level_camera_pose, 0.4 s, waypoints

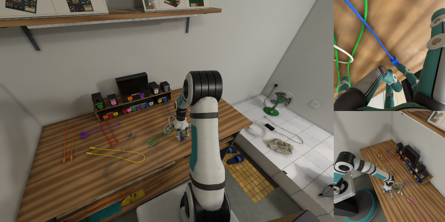R 97 759 560, 4 98 -18, 22 -18 -96, 41, tips 0 28 100, 112 -36 130, 16 24 146, -17 23 147, -111 -36 129. Base. Camera 783, 0 68 73, 100 0 0
R524690390504598482522482404041t500500500i500500500m500500500r500500500l500500500 B500500500

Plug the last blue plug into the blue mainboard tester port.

R525691391508595470524469408041m501499500
